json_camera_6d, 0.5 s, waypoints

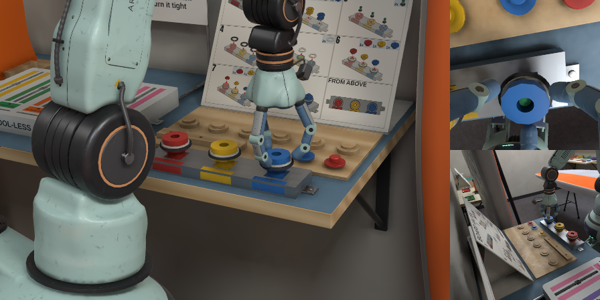R 86 2 1262, 4 91 40, 38 36 -85, 52, tips 0 -35 146, 27 19 146, -27 21 146. Camera 1431, -4 -91 -41
{"arm": {"position": [0.086, 0.002, 1.262], "rotation": [0.924, -0.189, 0.331, 0.379, 0.360, -0.853], "gripper": 0.052, "thumb": [0.000, -0.035, 0.146], "index": [0.027, 0.019, 0.146], "middle": [-0.027, 0.021, 0.146]}}

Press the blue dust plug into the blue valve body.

{"arm": {"position": [0.093, -0.026, 1.262], "rotation": [0.650, -0.333, 0.683, 0.759, 0.233, -0.608], "gripper": 0.055, "thumb": [0.000, -0.035, 0.146], "index": [0.030, 0.018, 0.146], "middle": [-0.031, 0.018, 0.146]}}
